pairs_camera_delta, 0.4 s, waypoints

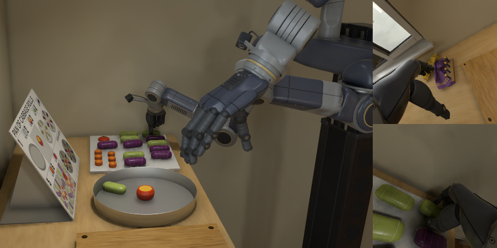R -144 37 1869, -6 95 32, -5 -32 94, 17, tips 15 24 125, 15 69 126, 6 43 74, -10 41 66, -22 39 60. L 53 42 780, -5 95 32, 91 -9 41, 96, tips 15 12 123, 21 -106 124, 4 -106 125, -13 -107 122, -28 -104 102. Base. Camera 675, 5 -95 -32

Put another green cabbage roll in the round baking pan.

R: position x=+0 y=-1 z=-1 grip=-17 thumb thumb_x=+0 thumb_y=+13 thumb_z=-3 index index_x=+1 index_y=-14 index_z=-3 middle middle_x=+0 middle_y=+0 middle_z=-5 ring ring_x=+0 ring_y=+0 ring_z=-5 little little_x=+1 little_y=+0 little_z=-3 | L: position x=+0 y=+0 z=+0 rotation rx=+0.0 ry=+0.0 rz=+0.1 | base forward=+0 left=+0 turn_left=+0.0
